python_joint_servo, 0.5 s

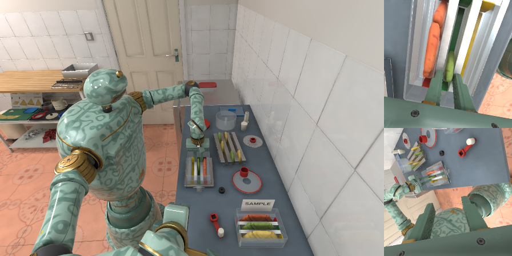R joints 107 65 -69 76 -95 131 -20, 483 -349 307, -2 71 -71, 0 -71 -71, 46. L joints 106 32 -102 113 -116 93 -28, 438 104 60, 1 -3 -100, -99 -17 -1, 19. Torso joints 292. Base. Camera 574 -596 790, -18 78 -59, 98 20 -4
right.servo_j([1.860, 1.136, -1.202, 1.323, -1.660, 2.278, -0.356])
right.gripper.move(0.046)
left.servo_j([1.852, 0.563, -1.788, 1.966, -2.027, 1.623, -0.495])
left.gripper.move(0.019)
torso.move(0.292)
base.move(0.000, 0.000, 0.000)

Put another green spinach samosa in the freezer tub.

left.servo_j([1.980, 0.579, -1.729, 1.962, -1.925, 1.732, -0.573])
left.gripper.move(0.025)
